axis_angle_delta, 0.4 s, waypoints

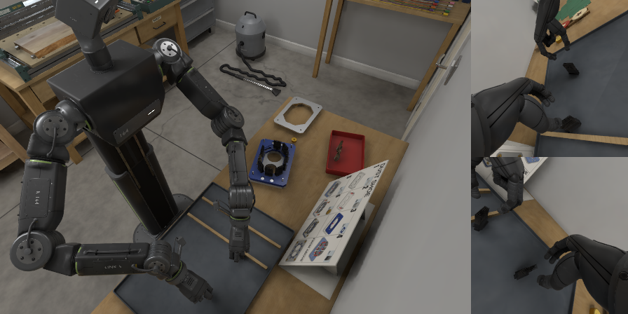R 554 -246 956, 0 0 -100, 99 12 0, 31, tips 12 18 105, 19 61 106, 5 61 105, -8 34 55, -18 33 50. L 568 -86 955, 0 0 -100, -51 86 1, 30, tips 13 -18 105, 20 -61 105, 6 -61 105, -9 -33 56, -18 -32 50. Base. Camera 813 -343 1873, -41 48 -78, 80 59 -5

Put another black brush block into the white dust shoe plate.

right position: -0.1 0.6 -0.9; rotation: 0.00 0.01 1.00 27.1; thumb: 0.0 0.0 0.0; index: 0.0 0.0 0.0; middle: 0.0 0.1 0.0; ring: 0.0 0.0 0.0; little: 0.0 0.0 0.0
left position: -0.1 0.6 -0.9; gripper: 3.0; thumb: 0.0 0.0 0.0; index: 0.0 0.0 0.0; middle: 0.0 0.0 0.0; ring: 0.0 0.0 0.0; little: 0.0 0.0 0.0
base: 0.0 0.0 0.0
